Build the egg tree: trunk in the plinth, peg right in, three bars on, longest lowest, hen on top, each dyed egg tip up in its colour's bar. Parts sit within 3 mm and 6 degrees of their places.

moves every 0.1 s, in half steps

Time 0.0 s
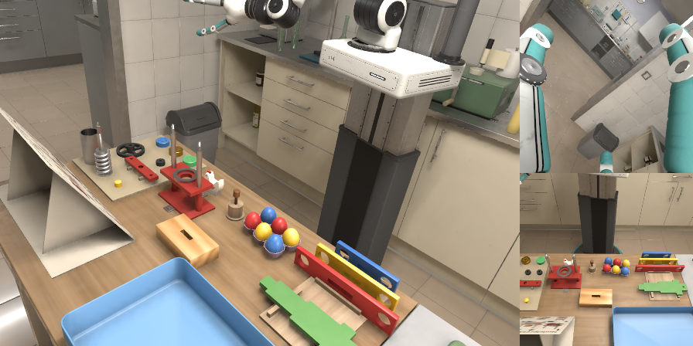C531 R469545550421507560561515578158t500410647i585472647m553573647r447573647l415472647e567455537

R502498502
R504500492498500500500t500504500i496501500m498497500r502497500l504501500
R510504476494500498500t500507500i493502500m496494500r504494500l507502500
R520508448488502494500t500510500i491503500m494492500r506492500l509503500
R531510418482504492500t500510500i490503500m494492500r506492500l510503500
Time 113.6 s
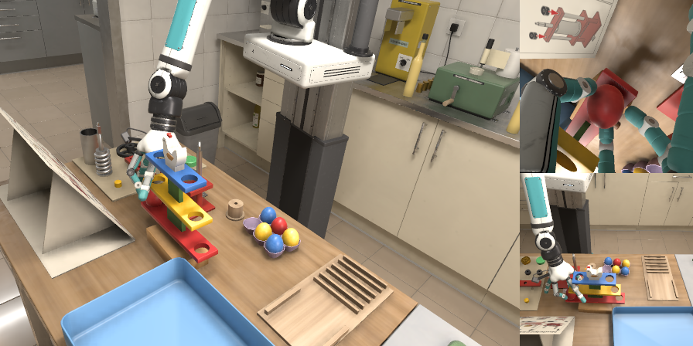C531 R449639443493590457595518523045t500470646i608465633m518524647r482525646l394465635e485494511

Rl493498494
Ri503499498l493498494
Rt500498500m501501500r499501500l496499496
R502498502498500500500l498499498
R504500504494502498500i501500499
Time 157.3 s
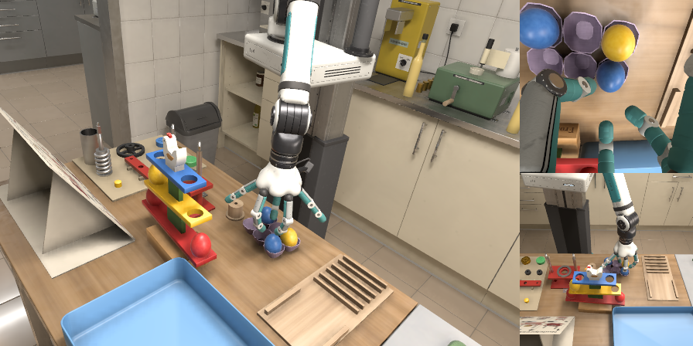C531 R520641425495599490482489402046t500469647i613463629m518524647r482525647l387464629e526497494

R500506502
R502516502
R506528502
R508538502
R508542500
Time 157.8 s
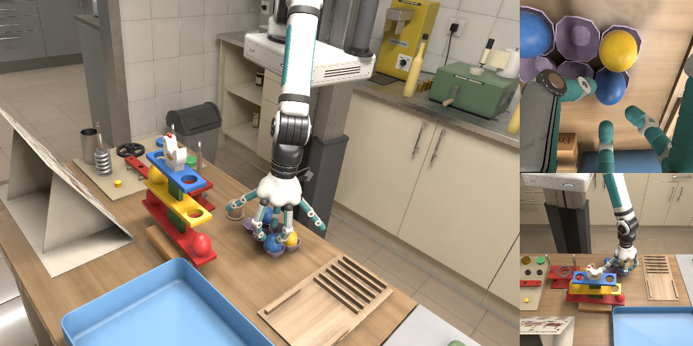C531 R521648425495599490482489402046t500469647i613463629m518524647r482525647l387464629e527502491

R508538500
R506530502
R506520502t500502500m498498500r502498500
R504510502t500505500m496495500r504495500
R502502502t500509500m494492500r506493500
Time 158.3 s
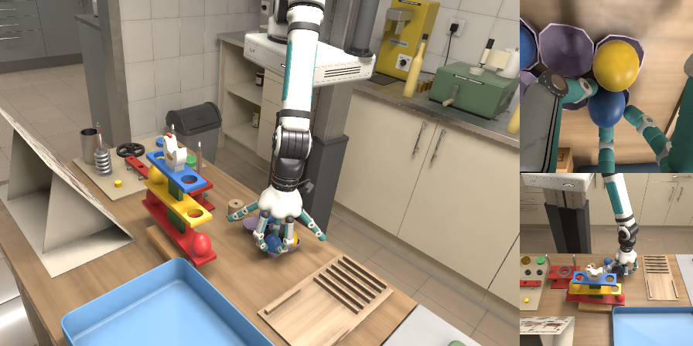C531 R522655425495599490482489402039t500472647i613463629m516522647r484522647l387464629e527507488

Rt500511500m496495499r505494500
Rt500502499m498497498r501498499
R500498504t500505496i497501502m496495496r503495496l502500502
R500494502t500508494i494502505m494491495r505492495l506501505
R500482502t500511494i494502505r506492495
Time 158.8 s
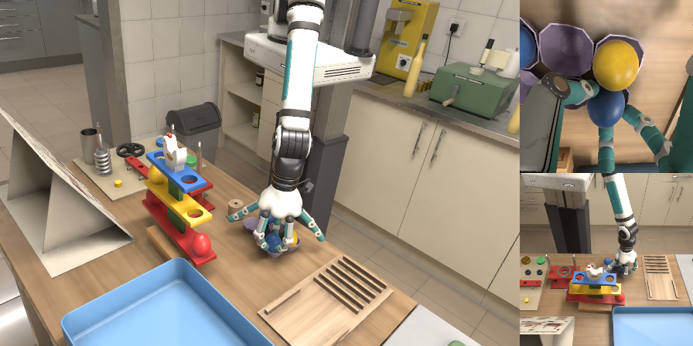C531 R522654425495599490482489402036t500473647i609465632m515520647r485520647l390464632e527507488

R498470504500502500500i494502505l506502505
R490460508500508500500i494502505l506502505
R480452510502514498500t500510496i494502505l506502505
R464440516502522498500i494502504l506502505
R450428520504530500500i494502504r505493497l506502504
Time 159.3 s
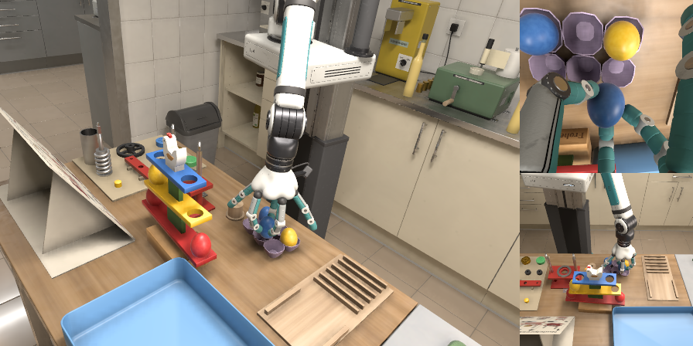C531 R516642427495600491469490405035t500473647i601467639m515520647r485520646l398467639e525499493

R440416527504536500500i493502504l503501502
R434408529504540500500i493502504
R430406531502540500500i493502504l503501502
R430408529502538500500i494502503
R432414527502534500500
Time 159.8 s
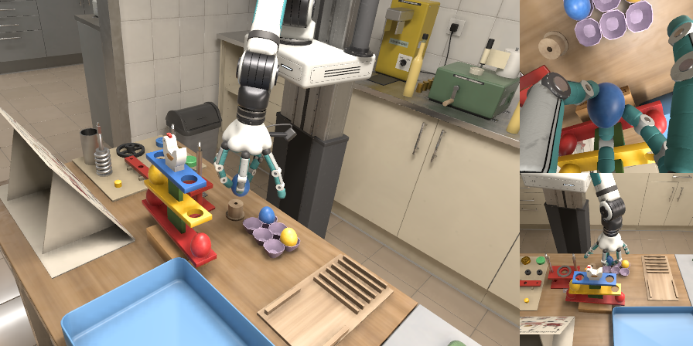C531 R498618434493600496438492422035t500473647i591470644m515520647r485520647l403468642e518483505

R434420525500528502500
R432424525500522502500
R428426523500518502500
R420426519498512504500
R414428515496508504500
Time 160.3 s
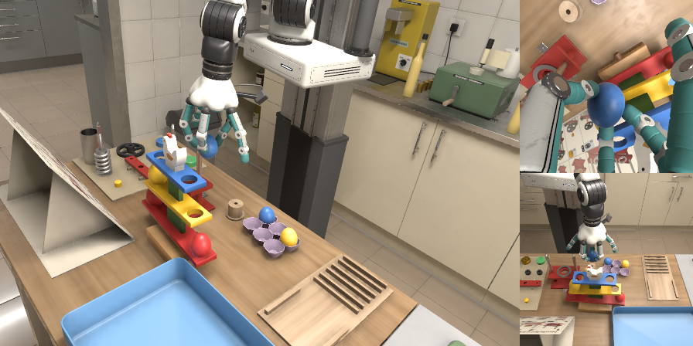C531 R478598439491599496426490434035t500473647i590471644m515520647r485520647l404469642e512474517

R412436507496502506500
R414446497498496506500
R422462481502488506500
R432478471504482506500
R452490470504482506500
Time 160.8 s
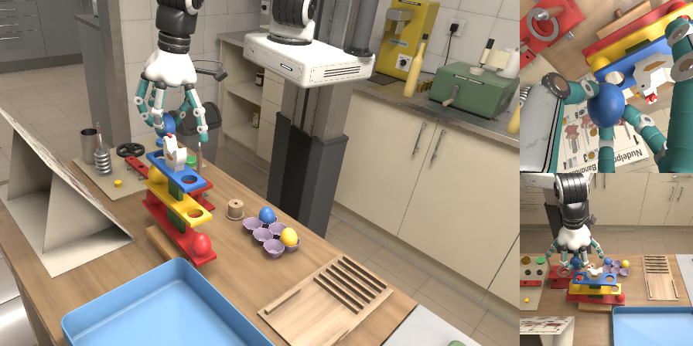C531 R457588435487599495433487427035t500473647i590471644m515520647r485520647l404469642e506475519

R472496478502486504500
R488498490
R496498500500498502500
hold
hold
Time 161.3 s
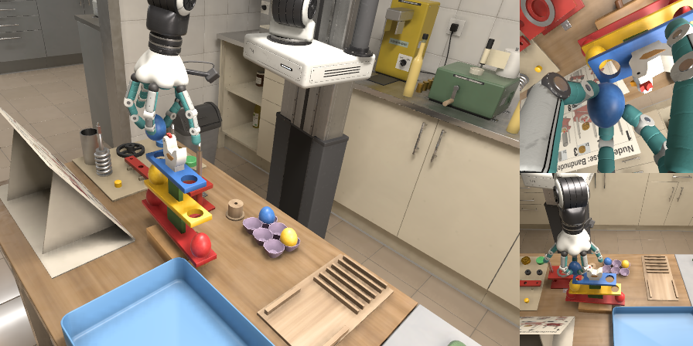C531 R454588433485599495436487424035t500473647i590471644m515520647r485520647l404469642e504478516

R502506502
R504518502500500498500
R506530502502500498500
R506538502502500496500
R508538502
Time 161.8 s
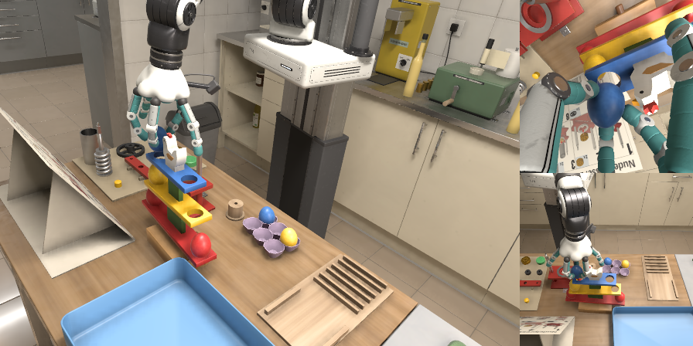C531 R455595432487599497436489424035t500473647i590471644m515520647r485520647l404469642e503480513

R506530502
R506518504
R504510504500500500500t500508496i499500501m496494497r503495497
Rt500503499i499500500m499498499r501498499
Rt500499500i500500499m500501500r500501500
Ri501500500
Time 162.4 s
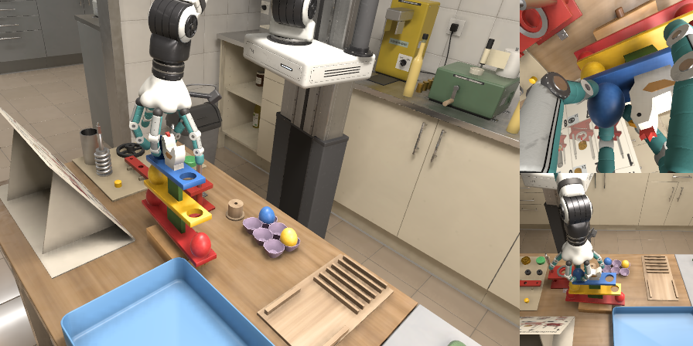C531 R456600432488599497436490424038t500472647i590471644m516521647r485522647l404469642e502482512

Rt500499500i501500500m500501500r499501500
Rt500499500m501501500
Rt500497500m502502500r498502500
Rt500496500m502502500r498502500
Rt500498500
Ri511496494m501502500r499502500l492497494
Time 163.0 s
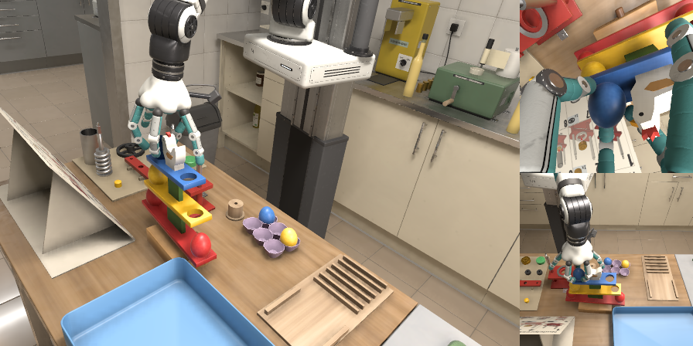C531 R456600432488599497436490424044t500468647i590471645m518524647r483524647l404469642e502482512

Rt500501500i513496492l488496491
Ri516495489l487496490
Ri512496491l490497492
Ri510497492l493498494
hold
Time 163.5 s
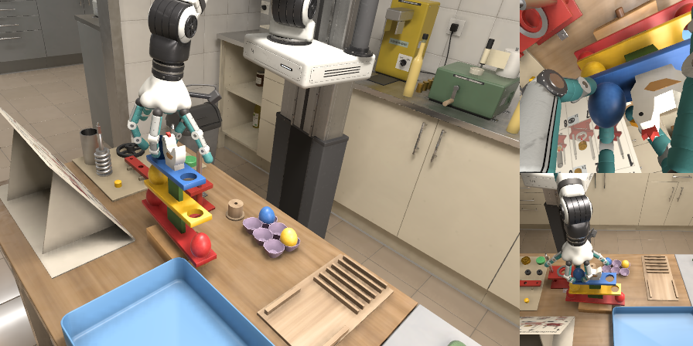C531 R456600432488599497436490424046t500469647i609465633m518525647r482525647l390464631e502482512

Ri504499497
Ri502499498
hold
R502494504
R502488504
R500480504
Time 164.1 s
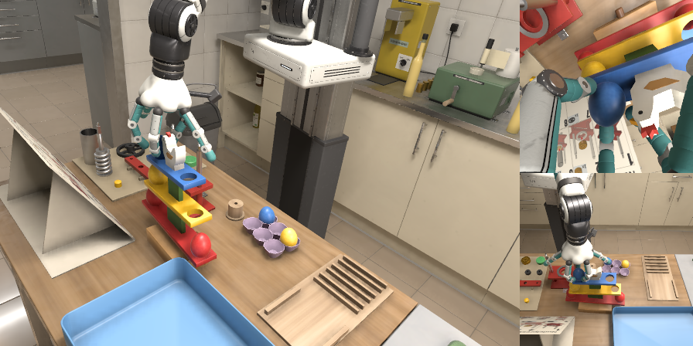C531 R456599432488599497436490424046t500469647i612463629m518525647r482525647l388463630e502482512

R498476504
R498472506
R502470510500504500500
R510468520496512500500
R522470530494518498500
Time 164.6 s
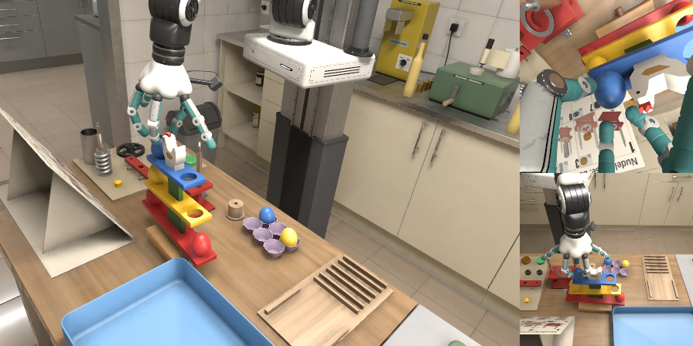C531 R457592434488599496433489426046t500469647i613463629m518525647r482525647l388463630e504478516

R540480538494520498500
R560498537496518500500
R578522527500506502500
R590540515504494504500
R596556503508484504500
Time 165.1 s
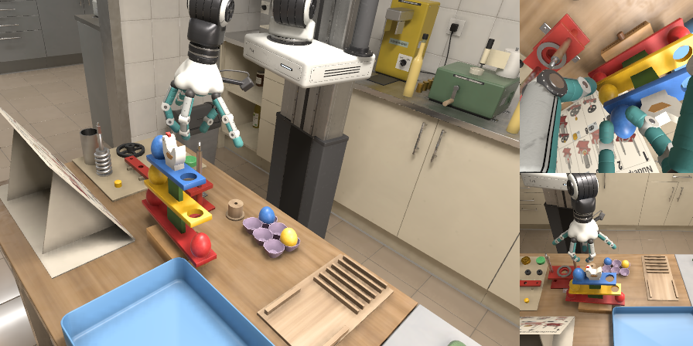C531 R474595441486599495427487433046t500469647i613463629m518525647r482525647l388463630e512472520

R600566495510476504500
R604572489510470504500
R604572487508468504500
R602574485508468504500
R602574485508468504500
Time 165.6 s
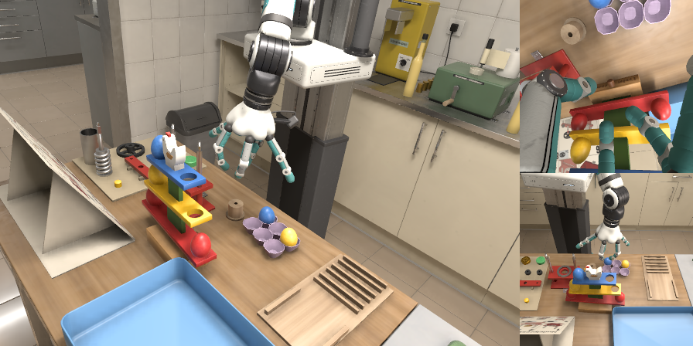C531 R501614437482598500448491415046t500469647i613463629m518525647r482525647l388463630e522480508

R602576483508468504500
R600576483508468504500
R594576485506470504500
R584572489506474504500
R560556493504482504500
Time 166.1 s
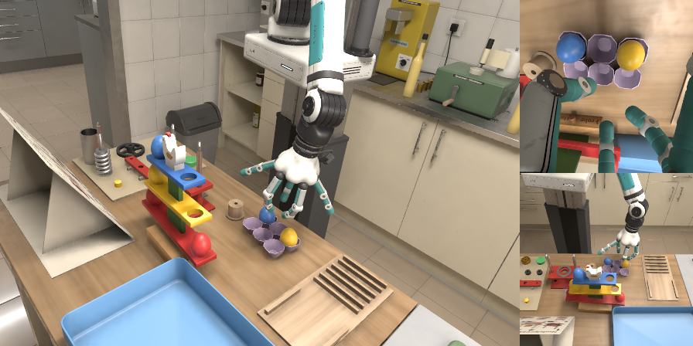C531 R527635432477597503474496404046t500469647i613463629m518525647r482525647l388463630e536495495

R536538498502488502500
R516518500
hold
hold
hold
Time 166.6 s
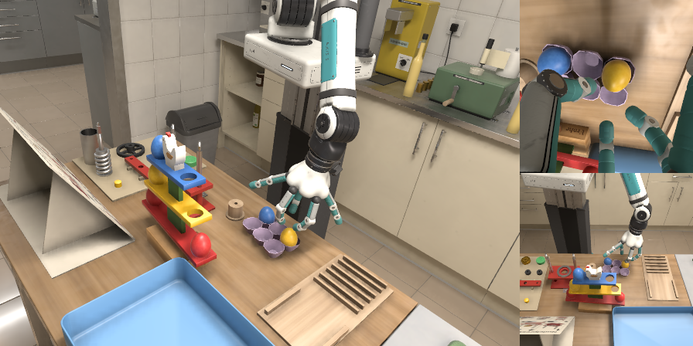C531 R532640431476597502479497402046t500469647i613463629m518525647r482525647l388463630e539499493

R500506502500496500500
R502516502500494500500
R504530502502490502500
R506538500504488502500
R506542500504486502500
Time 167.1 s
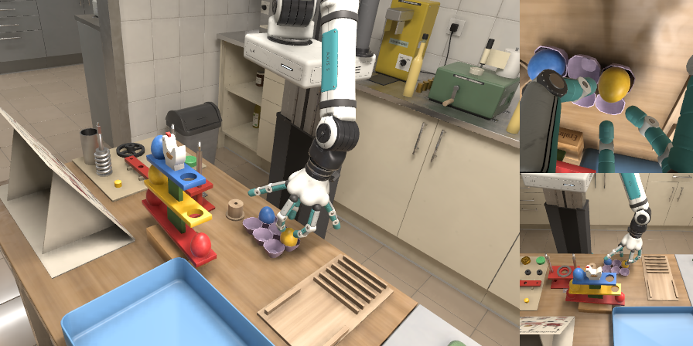C531 R532647431475597503485499401046t500469647i613463629m518525647r482525647l388463630e540504490

R504538502502486502500
R502530502502490502500
R502520502502494502500t500502500m498497500r501498500
R502512504500496502500t500506500m496494500r503495500
R500504502t500509500m494492500r505493500
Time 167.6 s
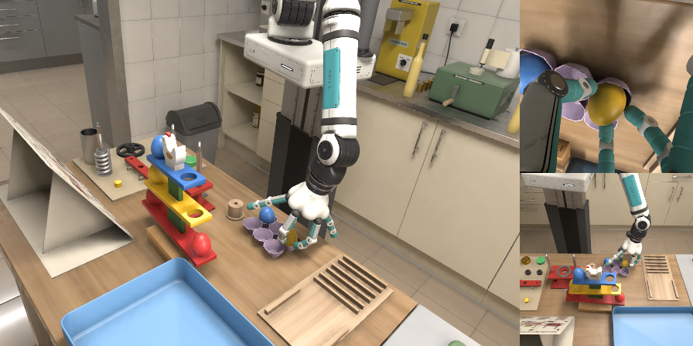C531 R533654431473596503494501400044t500470647i613463629m517524647r482524647l388463630e542510488

Rt500511500m496494499r506491500
Rt500502499m498497498r502498499
R500496504t500506496i497501502m496495496r503496497l502501502
R500494502t500509493i494502505m493492494r505493494l506502505
R500482502t500508495i494502505m495494496r504495496
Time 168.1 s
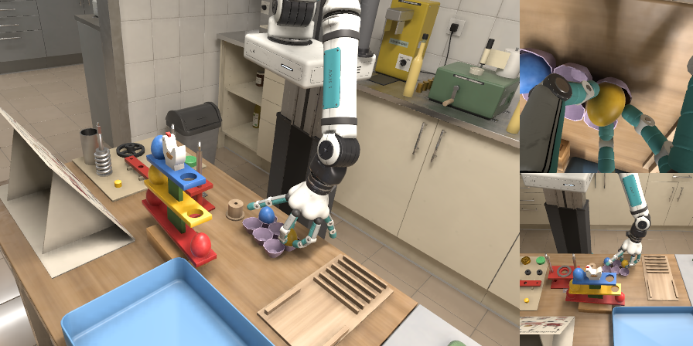C531 R533654431473596502494501400036t500474647i610464631m515520647r484521647l389464631e542510488

R496470500500498500500t500507497i494502505m496495498l506502505
R488456496500496502500i494502505l506502505
R480446490502496506500i494502504l506502505
R466432478502492512500t500507497i494502504m496494497l506502504
R450420468502490516500t500508496i494502504r504494497l506502504
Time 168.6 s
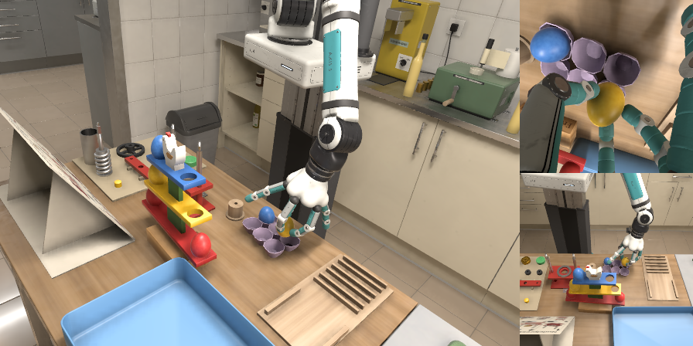C531 R528642428469595502498501400036t500474647i601467638m515521647r484521646l398467639e540503491

R440408463504488518500t500509496i493502504m495493496r505493497l505502503
R436402459504486520500i494502504m494493496l506502504
R432404457502484520500t500510496i494502504r505492496
R432412457504484516500i495502503l504501502
R434426459504482512500i495502503
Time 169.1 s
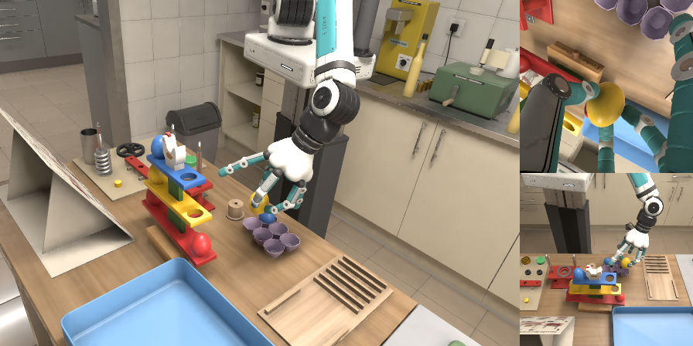C531 R510617416454589500511506401035t500475646i593470644m515520647r484521647l406470643e535495495

R436444461504482508500
R436462461504480500500l502501501
R438478463502480494500
R440492469498486490500
R448502476496492486500
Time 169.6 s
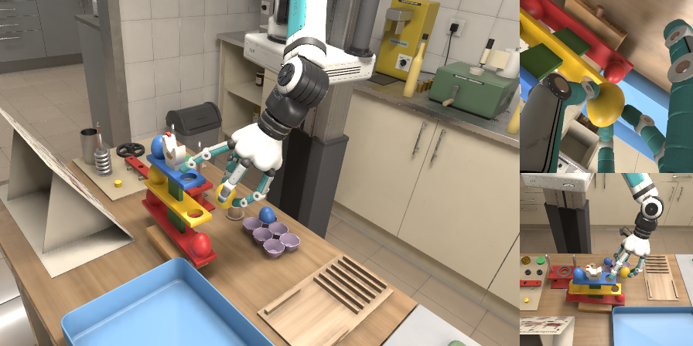C531 R493609406456590495527508404035t500475647i589471645m515520647r484521646l409470644e526496494

R462506486496496488500l502500501
R478504496496500492500
R492500500
R498498502498500498500
hold
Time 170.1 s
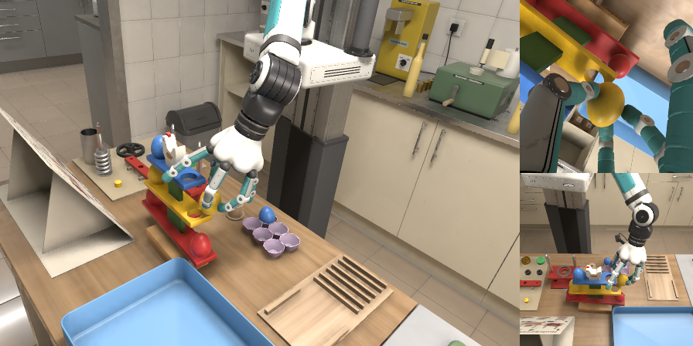C531 R487611403463592492529503404035t500475647i589471645m515520647r484521646l410470645e521497494

R500496504
hold
R496502510498498496500
R488508516498496490500
R482510520498496490500
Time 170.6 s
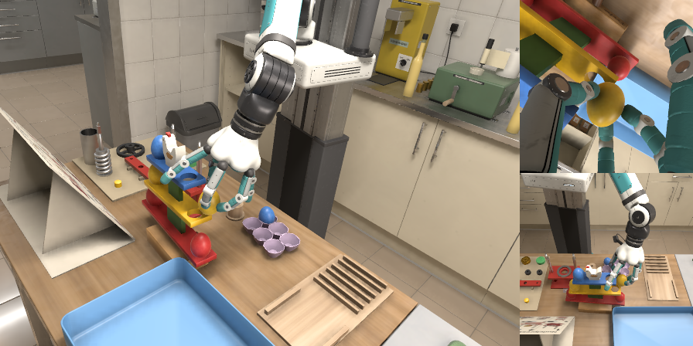C531 R487611404465593491530502405035t500475647i589471645m515520647r484521646l410470645e520496495

R482510518498498492500
R484510514
R488508508500500498500
R488508504
R486508502
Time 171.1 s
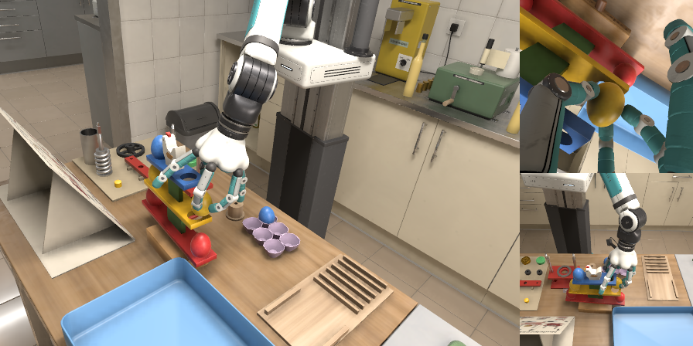C531 R482615407470595489532500405035t500475647i589471645m515520647r484521646l410470645e517496495

R488510502
R490510498
R492508498
R496506500t500507496m496495497r504495497
R500502502t500503499m499498499r502498499
